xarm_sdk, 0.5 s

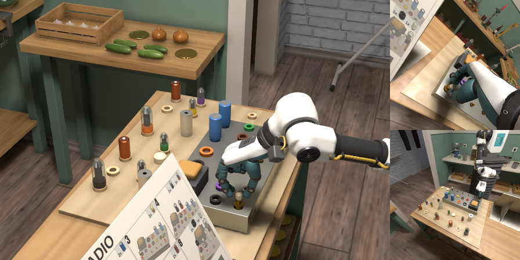R 495 -284 104, -1 0 -100, 86 -50 -1, 19, tips 15 30 124, 23 64 126, 7 64 125, -10 40 64, -21 40 58. Base. Camera 799 662 882, -18 -83 -53, -98 22 0
arm.set_servo_cartesian([494.9, -283.9, 104.2, -179.7, 0.3, 59.8])
arm.set_gripper_position(172)
arm.move_thumb(14.7, 29.6, 124.4)
arm.move_index(23.5, 64.1, 125.6)
arm.move_middle(6.5, 64.0, 125.3)
arm.move_ring(-9.8, 40.2, 64.4)
arm.move_little(-21.4, 39.6, 57.9)
base.move(0.0, 0.0, 0.0)

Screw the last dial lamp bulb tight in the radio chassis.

arm.set_servo_cartesian([495.1, -283.0, 104.2, -179.9, 0.1, 123.1])
arm.set_gripper_position(175)
arm.move_thumb(14.5, 29.7, 124.3)
arm.move_middle(6.5, 63.9, 125.3)
arm.move_ring(-9.8, 40.3, 65.6)
arm.move_little(-20.9, 39.0, 59.1)
base.move(0.0, 0.3, 0.0)
